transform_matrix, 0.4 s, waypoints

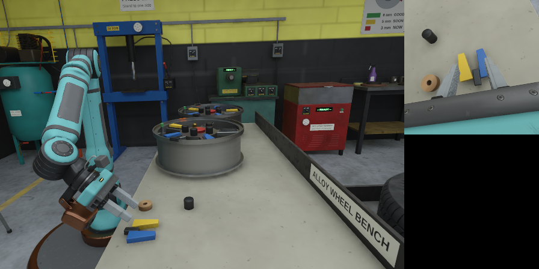R -197 -480 73, 37 -64 -67, -87 -49 -1, 46. Base. Camera -564 -931 435, 82 50 -28, 51 -86 -3
matrix: 0.326 -0.870 0.370 -0.197 -0.588 -0.493 -0.642 -0.480 0.741 -0.008 -0.672 0.073; gripper: 0.046
base: 0.000 0.000 0.000

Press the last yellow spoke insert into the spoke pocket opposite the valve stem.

matrix: 0.462 -0.871 0.168 -0.192 -0.817 -0.492 -0.301 -0.488 0.345 0.002 -0.938 0.076
